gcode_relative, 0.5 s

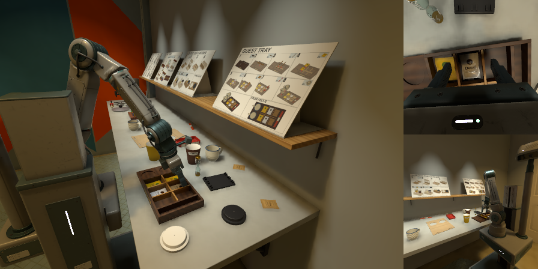R -123 -369 813, -1 -31 -95, -100 0 1, 78. Base. Camera -744 -148 1264, 83 -42 -37, -45 -89 2

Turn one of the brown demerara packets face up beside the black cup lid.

G91 G1 X-82.1 Y-85.3 Z12.5 A-6.3 B-0.1 C-9.3 S38.4
